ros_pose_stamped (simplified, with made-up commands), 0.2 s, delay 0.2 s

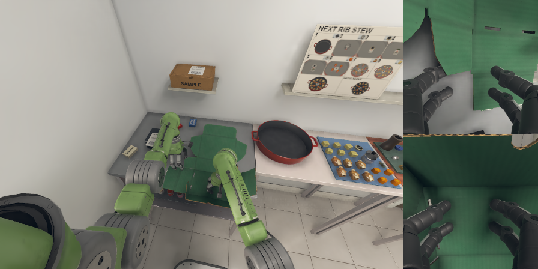R 457 -11 17, 1 0 -100, 0 100 0, 54, tips 18 -35 146, 18 35 146, -18 35 146, -18 -35 146. L 563 213 29, -23 -17 -96, -97 1 24, 54, tips 18 35 146, 18 -35 147, -18 -35 146, -18 35 147. Base. Camera 108 14 754, 68 12 -72, 18 -98 0
right_pose: {position: {x: 0.4573, y: -0.0113, z: 0.0173}, orientation: {x: 0.000, y: 1.000, z: 0.002, w: 0.007}}
right_gripper: {position: 0.0540}
right_thumb: {thumb_x: 0.0184, thumb_y: -0.0351, thumb_z: 0.1463}
right_index: {index_x: 0.0184, index_y: 0.0349, index_z: 0.1461}
right_middle: {middle_x: -0.0184, middle_y: 0.0349, middle_z: 0.1465}
right_ring: {ring_x: -0.0184, ring_y: -0.0352, ring_z: 0.1463}
left_pose: {position: {x: 0.5632, y: 0.2126, z: 0.0292}, orientation: {x: 0.704, y: -0.695, z: -0.022, w: 0.145}}
left_gripper: {position: 0.0540}
left_thumb: {thumb_x: 0.0181, thumb_y: 0.0351, thumb_z: 0.1463}
left_index: {index_x: 0.0184, index_y: -0.0350, index_z: 0.1466}
left_middle: {middle_x: -0.0184, middle_y: -0.0346, middle_z: 0.1462}
left_ring: {ring_x: -0.0184, ring_y: 0.0352, ring_z: 0.1466}
base: {forward: 0.0000, left: 0.0000, turn_left: 0.000}

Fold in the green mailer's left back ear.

right_pose: {position: {x: 0.4545, y: -0.0121, z: 0.0006}, orientation: {x: 0.000, y: 1.000, z: 0.001, w: 0.000}}
right_gripper: {position: 0.0614}
right_thumb: {thumb_x: 0.0183, thumb_y: -0.0347, thumb_z: 0.1467}
right_index: {index_x: 0.0184, index_y: 0.0420, index_z: 0.1489}
right_middle: {middle_x: -0.0184, middle_y: 0.0345, middle_z: 0.1471}
right_ring: {ring_x: -0.0184, ring_y: -0.0291, ring_z: 0.1467}
left_pose: {position: {x: 0.5088, y: 0.1948, z: 0.0276}, orientation: {x: 0.702, y: -0.705, z: 0.036, w: 0.098}}
left_gripper: {position: 0.0428}
left_thumb: {thumb_x: 0.0190, thumb_y: 0.0355, thumb_z: 0.1463}
left_index: {index_x: 0.0184, index_y: -0.0348, index_z: 0.1464}
left_middle: {middle_x: -0.0184, middle_y: -0.0349, middle_z: 0.1463}
left_ring: {ring_x: -0.0184, ring_y: 0.0360, ring_z: 0.1471}
base: {forward: 0.0000, left: -0.0001, turn_left: 0.000}
